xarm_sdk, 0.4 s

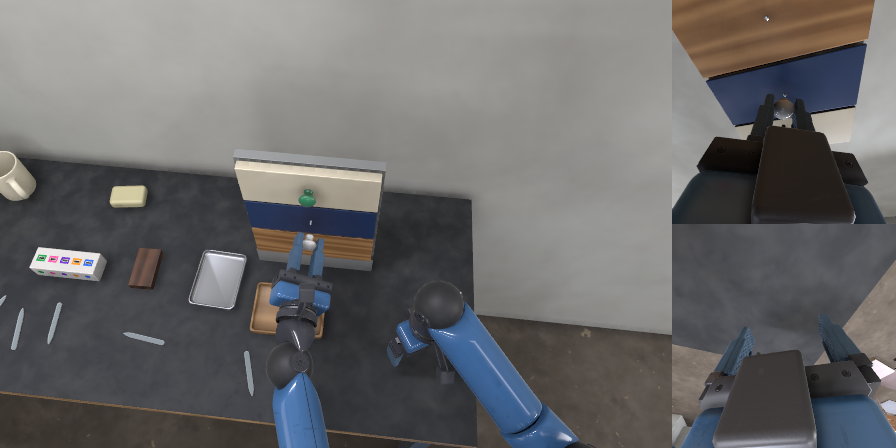R 450 -101 72, 0 0 -100, 0 -100 0, 94. L 668 30 209, 87 -49 -3, 46 80 39, 28. Camera 257 155 1039, 45 -20 -87, -40 -92 0
right.set_servo_cartesian([449.6, -101.2, 71.5, 180.0, 0.0, 0.0])
right.set_gripper_position(850)
left.set_servo_cartesian([668.1, 29.7, 209.2, 93.9, 66.9, 64.1])
left.set_gripper_position(255)

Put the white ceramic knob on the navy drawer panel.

right.set_servo_cartesian([449.5, -101.2, 71.6, 180.0, 0.0, 0.0])
left.set_servo_cartesian([669.6, 28.4, 210.1, 90.4, 67.6, 60.9])
left.set_gripper_position(2)
